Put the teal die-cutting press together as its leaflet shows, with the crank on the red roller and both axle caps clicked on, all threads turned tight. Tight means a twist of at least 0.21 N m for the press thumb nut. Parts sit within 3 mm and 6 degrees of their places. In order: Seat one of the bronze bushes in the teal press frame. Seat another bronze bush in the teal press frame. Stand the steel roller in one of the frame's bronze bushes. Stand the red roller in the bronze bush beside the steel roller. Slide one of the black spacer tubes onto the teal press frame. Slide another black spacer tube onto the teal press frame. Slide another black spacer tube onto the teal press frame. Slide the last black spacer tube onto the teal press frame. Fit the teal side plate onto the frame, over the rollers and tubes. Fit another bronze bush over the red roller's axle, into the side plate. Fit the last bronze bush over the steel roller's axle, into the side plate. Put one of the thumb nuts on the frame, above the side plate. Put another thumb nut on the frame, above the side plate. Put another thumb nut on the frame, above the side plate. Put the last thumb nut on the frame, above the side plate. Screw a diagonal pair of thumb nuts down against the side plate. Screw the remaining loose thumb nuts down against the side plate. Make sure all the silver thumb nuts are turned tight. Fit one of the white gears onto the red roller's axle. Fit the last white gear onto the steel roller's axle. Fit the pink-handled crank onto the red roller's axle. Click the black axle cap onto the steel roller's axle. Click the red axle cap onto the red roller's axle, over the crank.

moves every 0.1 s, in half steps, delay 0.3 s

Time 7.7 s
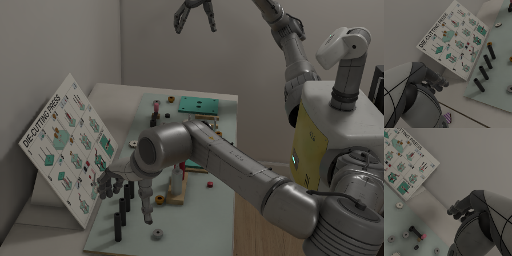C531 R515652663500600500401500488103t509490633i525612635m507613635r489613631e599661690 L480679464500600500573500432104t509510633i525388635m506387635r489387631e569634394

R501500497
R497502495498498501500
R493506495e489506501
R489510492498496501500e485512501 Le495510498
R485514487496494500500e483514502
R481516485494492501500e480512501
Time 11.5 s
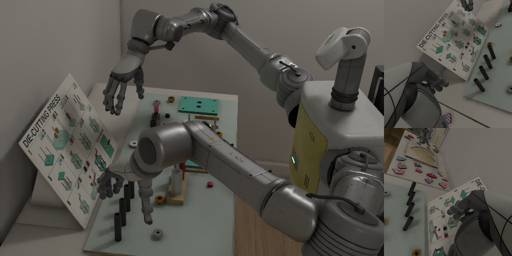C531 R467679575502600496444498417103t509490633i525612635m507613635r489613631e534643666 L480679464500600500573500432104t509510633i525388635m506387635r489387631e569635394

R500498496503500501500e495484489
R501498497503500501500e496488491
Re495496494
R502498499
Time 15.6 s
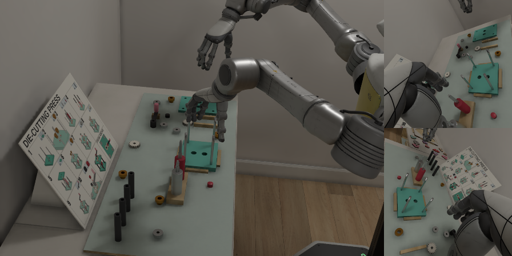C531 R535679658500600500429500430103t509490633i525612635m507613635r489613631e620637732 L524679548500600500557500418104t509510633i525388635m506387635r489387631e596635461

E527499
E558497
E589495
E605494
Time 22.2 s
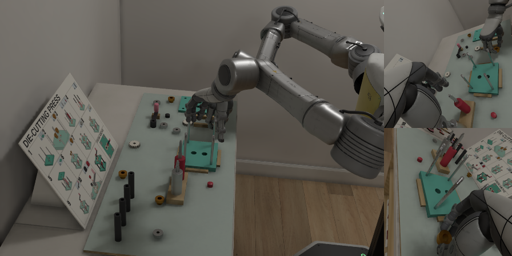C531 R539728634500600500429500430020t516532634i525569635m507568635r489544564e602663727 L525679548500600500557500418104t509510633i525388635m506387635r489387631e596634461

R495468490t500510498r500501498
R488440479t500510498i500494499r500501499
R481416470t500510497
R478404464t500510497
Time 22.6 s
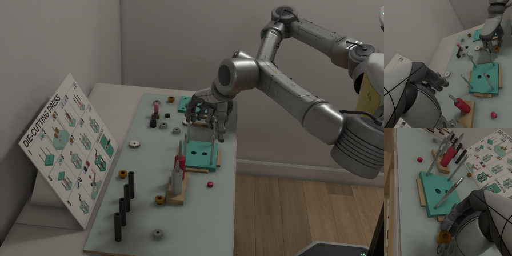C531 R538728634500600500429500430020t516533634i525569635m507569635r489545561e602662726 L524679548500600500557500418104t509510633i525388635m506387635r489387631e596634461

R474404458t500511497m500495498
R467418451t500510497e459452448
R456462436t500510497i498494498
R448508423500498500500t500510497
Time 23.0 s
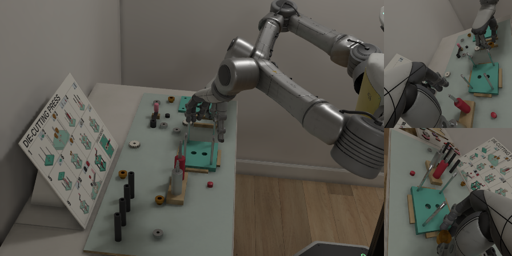C531 R534710627500600500429500430019t516533634i526569636m507569635r489546560e596651720 L524679548500600500557500418104t509510633i525388635m506387635r489387631e596634461

R453550428t500510497
R462576441t500510497
R471594455t500510497
R476596464t500510497e466562459
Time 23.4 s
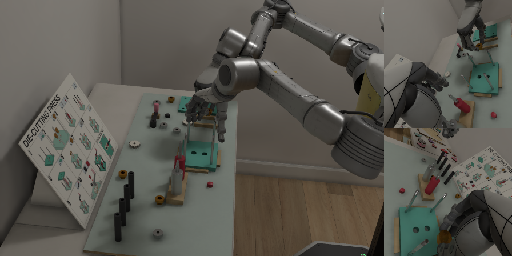C531 R524705612501600500429501429019t516533634i526569635m507568635r489546560e584651706 L524679548500600500557500418104t509510633i525388635m506387635r489387631e596635461

R486578477500500502500t500510497e477554470
R493554489t500510497e489544487
R500528498t500510497e495524494
R502510502t500510498
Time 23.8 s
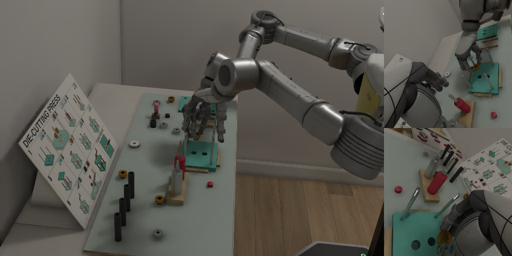C531 R517724603501600501429501429019t516533634i526569635m507568635r489546560e577663698 L524679548500600500557500418104t509510633i525388635m506387635r489387631e596634461

Rt500510498
Rt500510498
Rt500511497
R502502502496500500500t500511497
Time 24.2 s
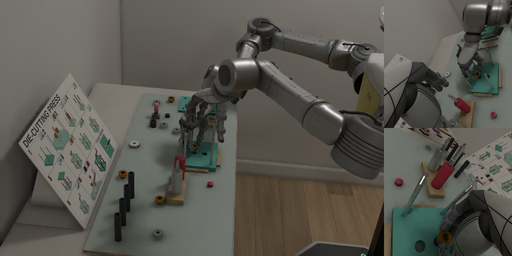C531 R517729602500600501429501429019t516533634i526569635m507568635r489546560e576666697 L524679548500600500557500418104t509510633i525388635m506387635r489387631e596634461

R504506502492500501500t500510497
R504508504t500510497
R502508504t500510497
R502508502t500510497
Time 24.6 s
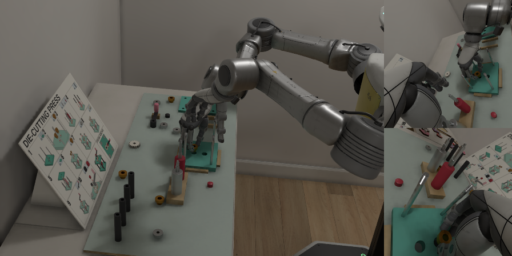C531 R517730602500600499429499429019t516533634i526569635m507568635r489546560e577667699 L524679548500600500557500418104t509510633i525388635m506387635r489387631e596634461

R502508500t500510497
Rt500510497
R502502502t500510498
Rt500510498
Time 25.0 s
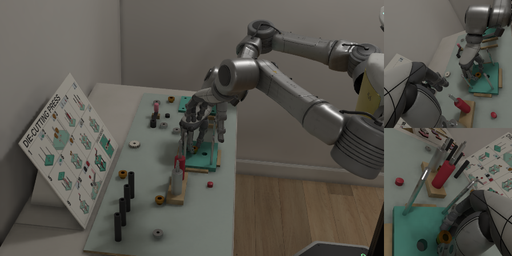C531 R517732602500600497429498429019t516533634i526569635m507568635r489546560e577669699 L524679548500600500557500418104t509510633i525388635m506387635r489387631e596634461

Rt500510498
Rt500511497
Rt500511497
R502500500t500508498i500496499m500497499
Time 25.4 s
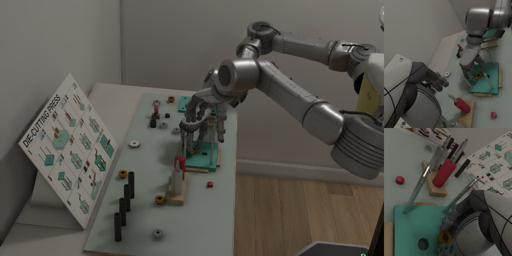C531 R517733602500600497429498429019t516533634i526568635m507568635r489546560e577670699 L524679548500600500557500418104t509510633i525388635m506387635r489387631e596634461

Rt500503500i500499500m500499500
Rt500499500i500501500m500501500
hold
Rt500499500i500501500m500501500
Rt500499500i500501500m500501500
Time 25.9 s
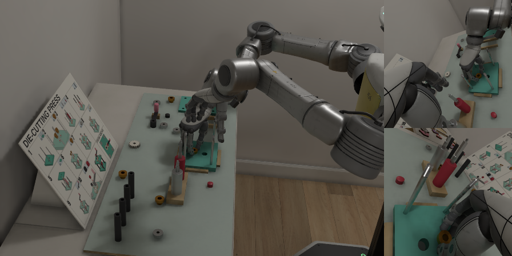C531 R517733602500600497429498429021t515532635i526569636m507569635r489546560e577670699 L524679548500600500557500418104t509510633i525388635m506387635r489387631e596634461

Rt499497500i500503500m500503500
Rt499496500
Rm500501500
hold
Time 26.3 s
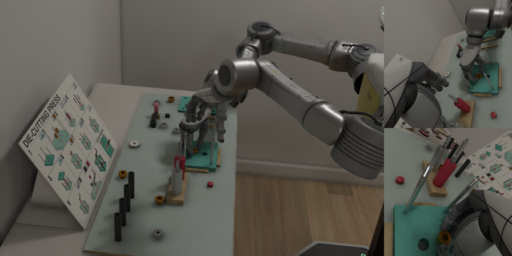C531 R517733602500600497429498429024t515531634i526571635m507571635r489546560e577670699 L524679548500600500557500418104t509510633i525388635m506387635r489387631e596634461

Rt500498500
hold
R502498502
R502496502
R502492502
R502476502t500501500m500501500r500499504
R502462502r500499506
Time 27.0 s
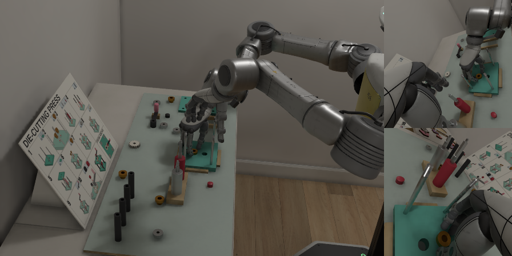C531 R517733602500600497429498429029t515527634i526573635m507572635r489546560e577670699 L524679548500600500557500418104t509510633i525388635m506387635r489387631e596634461

R502470502r500499506
Rr500499506
Rr500499505
Rr500499504
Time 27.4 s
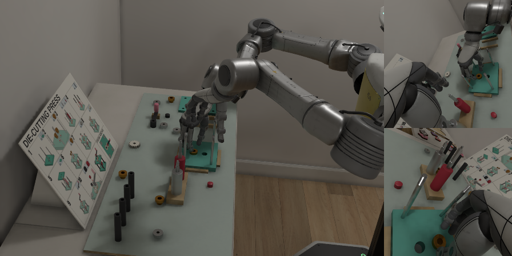C531 R517727602500600497429498429029t515528634i526573635m507573635r489545566e577666699 L524679548500600500557500418104t509510633i525388635m506387635r489387631e596634461

R502494502
R501472508
R500448518t500499500i500502500m500502500
R495426533t499496500i500505500m500505500
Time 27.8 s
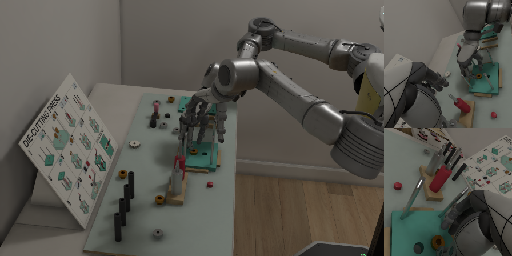C531 R517727602500600497429498429029t515528634i526573635m507573635r489544571e577666699 L524679548500600500557500418104t509510633i525388635m506387635r489387631e596634461

R491412549500498498500
R488414563500496498500e529440527
R487426574500496500500
R482454586502496500500
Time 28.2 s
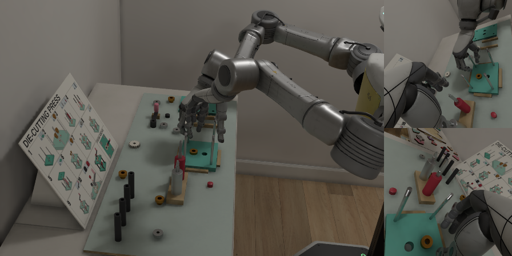C531 R515713608500600497430498429036t514525634i526577635m507577635r489544571e580657703 L524679548500600500557500418104t509510633i525388635m506387635r489387631e596634461

R479482596502496500500
R478508601500494500500
R480524600502494500500
R479530598502496500500e521516526
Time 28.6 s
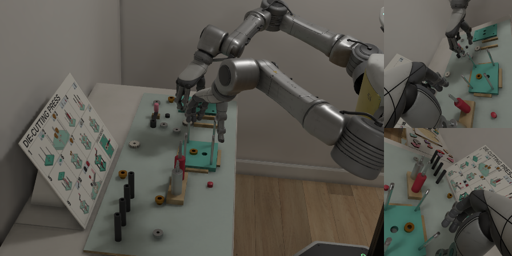C531 R511703626500600498432498427038t514524634i526578635m507578635r489544571e588650711 L524679548500600500557500418104t509510633i525388635m506387635r489387631e596635461

R479530598502496500500
R479530598502496500500
R479532598502496500500
R479532598502496500500
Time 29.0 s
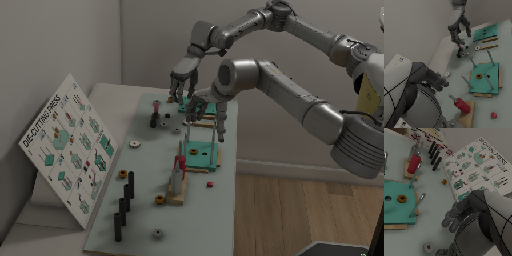C531 R506709647500600498435499424038t514524634i526578635m507578635r489544571e594654718 L524679548500600500557500418104t509510633i525388635m506387635r489387631e596634461

R479532598500494500500
R479530596e498526502
R479530596502496500500e496520496
R479530596504496500500
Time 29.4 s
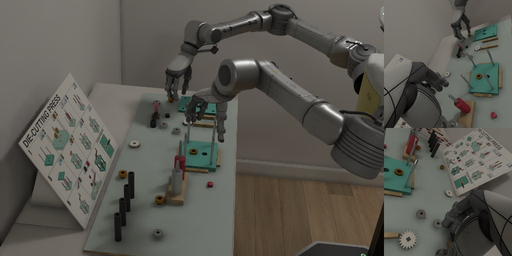C531 R501716668501600498438499422038t514524634i526578635m507578635r489544571e597660722 L524679548500600500557500418104t509510633i525388635m506387635r489387631e596635461

R481530594502494500500
R485524578
R491518555502498502500
R495506529
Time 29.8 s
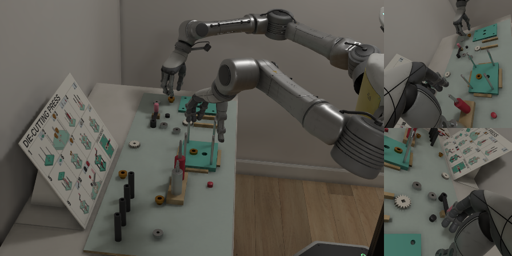C531 R497723689501600499441499419038t514524634i526578635m507578635r489544571e595666721 L524679548500600500557500418104t509510633i525388635m506387635r489387631e596635461

R501500508502500500500
hold
R502498498
R502502498
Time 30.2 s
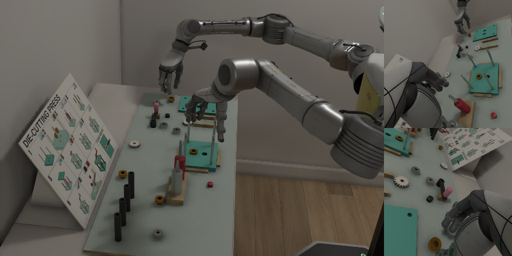C531 R495725697501600499442500419038t514524634i526578635m507578635r489544571e594668720 L524679548500600500557500418104t509510633i525388635m506387635r489387631e596635461

R500522498
R500544498502500502500
R502544498
R502532500t501503500i500498500m500499500e493512493
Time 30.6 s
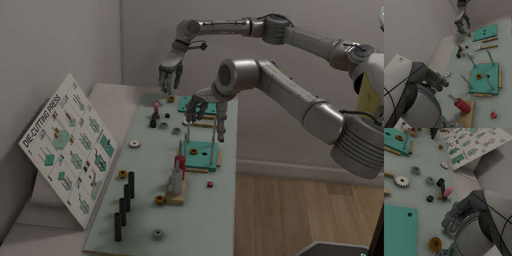C531 R495727697501600500442500419038t514524634i526578635m507578635r489544571e594669720 L524679548500600500557500418104t509510633i525388635m506387635r489387631e596635461

R502516500t501507500i500494500m500495500
R504504498t502510500i500491500m500492500
R504500498t501507500i500490500m500490500
Ri500494500m500495500
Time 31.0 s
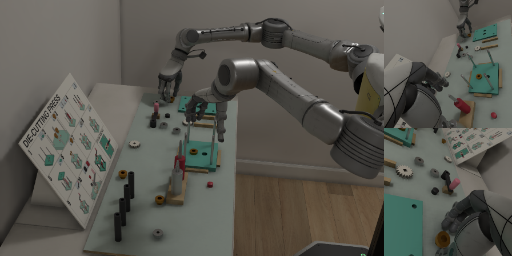C531 R495735697500600500442500419033t515527634i526576636m507576635r489544571e593672719 L524679548500600500557500418104t509510633i525388635m506387635r489387631e596634461

Rt500501500i499498500m499500500
R502498500t501506498i499498499m500499499r500500499
R502494500t501510497i499496498m500497498r500500497
R502490500t501512497i499494498m500495498
R502480500t501511497i499493498r500500497
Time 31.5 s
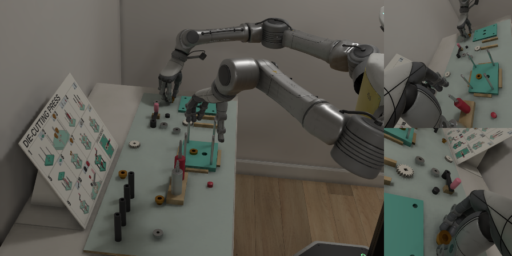C531 R495735696500600500442500419022t515531635i526569636m507570635r489544571e593672720 L524679548500600500557500418104t509510633i525388635m506387635r489387631e596634461

R502474500t501509498m500496499r500500497
R504470500t500507498i499494498m500497499r500500497
R504470500t500507498r500500497
R502478500t500507498i499495499r500501497
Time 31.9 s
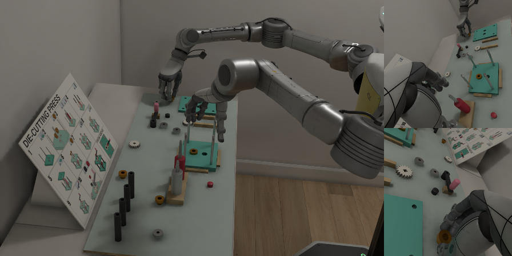C531 R495733697500600500442500419020t516533634i526570636m507569635r489544568e594671720 L524679548500600500557500418104t509510633i525388635m506387635r489387631e596634461

Rt500508498m500498499r500501497
R502498498
Rt500508498r500501498
hold
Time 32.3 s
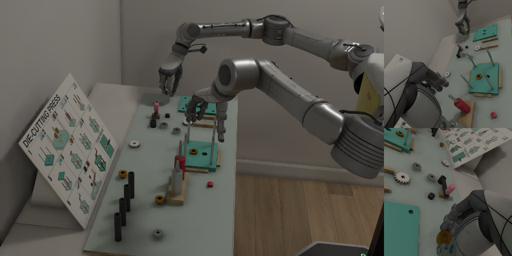C531 R495728697500600500442500419020t516532634i526569635m507569635r489544564e594669720 L524679548500600500557500418104t509510633i525388635m506387635r489387631e596634461

hold
R504498498
hold
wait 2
R511486473500496500500
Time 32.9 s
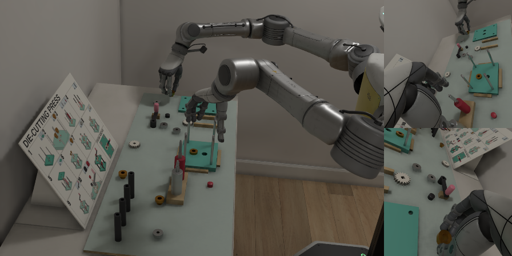C531 R495728696500600500442500419020t516533634i526569636m507569635r489546561e594669720 L524679548500600500557500418104t509510633i525388635m506387635r489387631e596634461

R521476444500494500500
R529468423500492500500
R532466413498490500500t500509498i499494499r500501499e500474500
R531464409498490500500t500510497i499494498m500497499e498472496
R531462409500490498500t500511497i499493498m500496499
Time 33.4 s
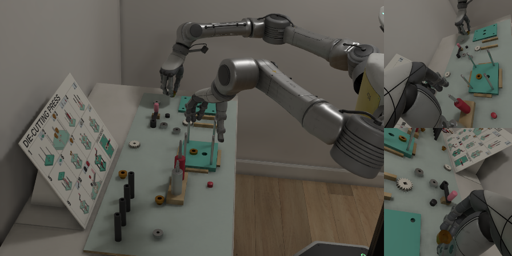C531 R497725689500600501444501417020t516533634i526569636m507569635r489546561e596667722 L524679548500600500557500418104t509510633i525388635m506387635r489387631e596634461

R531462409500490498500t500511497
R531464409498490500500t500511497
R531464409498490500500t500510497
R531464409498490498500t500510497
